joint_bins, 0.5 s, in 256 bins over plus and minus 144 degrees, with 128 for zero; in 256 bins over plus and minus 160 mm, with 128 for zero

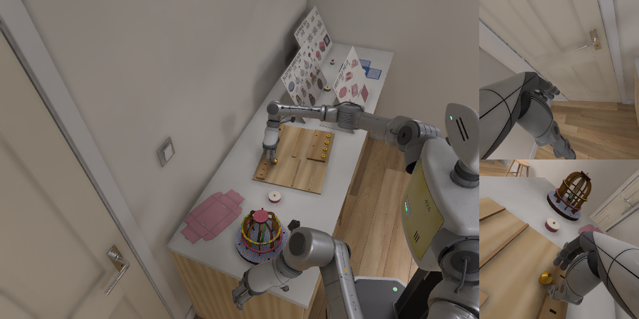R joints 24 59 -12 66 97 -86 -85, 556 -569 65, 0 0 -100, 25 97 0, 38, tips 14 24 134, 26 78 135, 7 78 135, -11 43 71. L joints 70 72 -50 137 65 -101 92, 569 248 414, 0 0 -100, -96 -29 0, 104, tips 9 10 133, 25 -112 135, 6 -113 135, -11 -113 131. Torso joints 803. Base. Camera 531 625 1310, 11 -68 -73, -99 -8 -7

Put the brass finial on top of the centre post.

127 127 128 127 127 129 126 93 128 128 128 128 128 128 128 128 128 128 128 128 128 128 128 128 128 128 128 255 128 128 128 128 128 128 128 128 128 128 128 128 128 128 128 128
